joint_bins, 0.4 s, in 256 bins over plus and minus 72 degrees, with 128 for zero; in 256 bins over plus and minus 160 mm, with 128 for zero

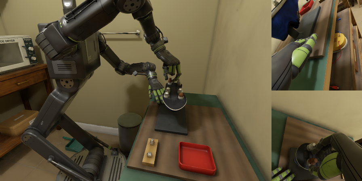R joints 120 12 -122 102 81 -80 124, 497 -69 177, 1 1 -100, 80 -60 0, 25, tips 14 27 125, 24 67 125, 6 67 126, -10 40 66, -21 39 60. L joints 30 30 -44 104 64 -62 -29, 430 39 -4, 5 -15 -99, -30 94 -16, 28, tips 56 -104 74, 27 -141 101, 4 -153 102, -18 -145 97, -40 -123 85. Torso joints 397. Base. Camera 364 -771 400, -5 92 -38, 100 5 -2

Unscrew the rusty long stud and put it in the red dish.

113 110 134 82 161 88 178 67 128 128 128 128 128 128 128 128 128 128 128 128 128 128 128 128 128 128 128 128 128 128 35 128 128 128 128 128 128 128 128 128 128 128 128 128 128 128 128 128 128 128
